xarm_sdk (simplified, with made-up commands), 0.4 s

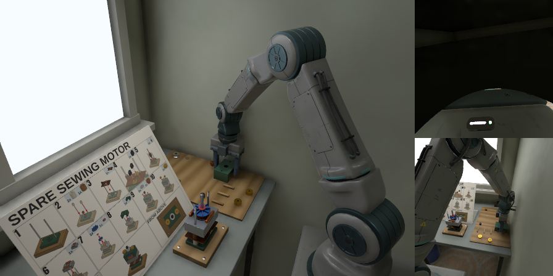R 468 -276 38, 0 0 -100, -100 7 0, 68. Base. Camera 173 511 626, 37 -79 -48, -90 -43 1
arm.set_servo_cartesian([467.9, -275.7, 37.8, -179.9, 0.2, -94.1])
arm.set_gripper_position(527)
base.move(0.0, 0.0, 0.0)

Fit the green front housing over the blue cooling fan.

arm.set_servo_cartesian([468.1, -275.7, 37.5, -179.9, 0.2, -94.6])
arm.set_gripper_position(353)
